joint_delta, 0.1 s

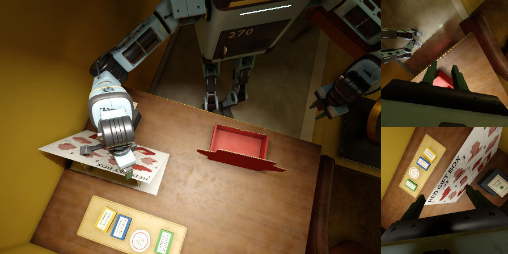R joints 67 62 -28 90 54 -115 78, 465 -550 338, 16 -25 -95, -95 -32 -8, 99. L joints 81 42 -68 113 -100 103 -15, 413 188 239, 1 0 -100, 99 13 1, 36. Torso joints 510. Base. Camera 616 -359 1074, -28 6 -96, 21 98 0

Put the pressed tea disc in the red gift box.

R500499500498499501499500 L500498499497500500499500 B499466551
